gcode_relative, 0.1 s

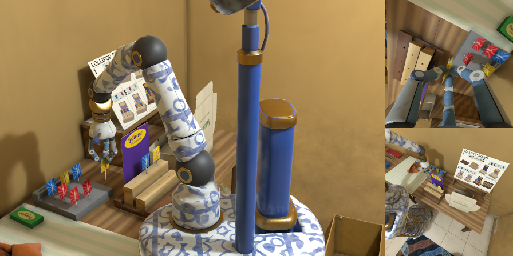R 373 -303 211, 3 -1 -100, 80 -59 3, 8, tips 0 -14 147, 9 6 145, -10 6 145. Base. Camera 152 1219 1038, -5 -90 -43, -100 6 0

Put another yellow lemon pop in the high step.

G91 G1 X-18.4 Y10.5 Z-1.8 A0.0 B-0.5 C-0.2 S0.0
